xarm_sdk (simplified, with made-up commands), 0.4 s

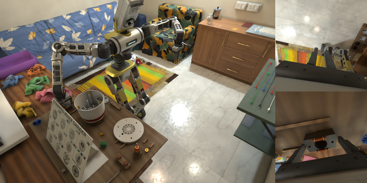R -40 -604 56, -26 -1 -97, 5 -100 0, 109. L 342 303 209, 0 0 -100, 0 -100 0, 23. Base. Camera 951 -807 927, -53 53 -67, 73 68 -3
right.set_servo_cartesian([-39.8, -603.9, 55.6, 179.9, 15.0, 2.8])
right.set_gripper_position(846)
left.set_servo_cartesian([342.2, 303.3, 208.5, 179.9, -0.2, 0.0])
left.set_gripper_position(177)
base.move(0.0, 0.0, 0.0)

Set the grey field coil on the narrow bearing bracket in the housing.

right.set_servo_cartesian([-39.8, -603.9, 52.6, 179.9, 14.9, 2.8])
left.set_servo_cartesian([342.2, 303.4, 208.5, 179.9, -0.2, 0.0])
